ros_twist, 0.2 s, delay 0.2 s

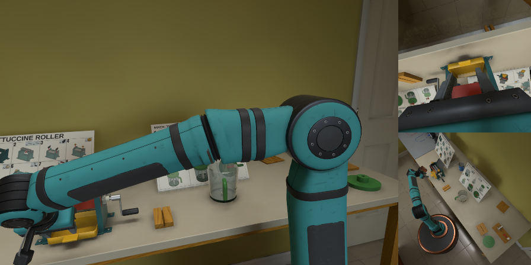R 496 467 91, 63 -19 -75, 29 96 0, 50. Base. Camera -170 430 472, 84 -49 -23, -51 -86 -3

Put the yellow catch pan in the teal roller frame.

twist: {linear: {x: -0.030, y: 0.007, z: 0.040}, angular: {x: 0.00, y: 0.00, z: 0.00}}
gripper: {position: 0.050}
cmd_vel: {linear: {x: 0.000, y: 0.000}, angular: {z: 0.00}}
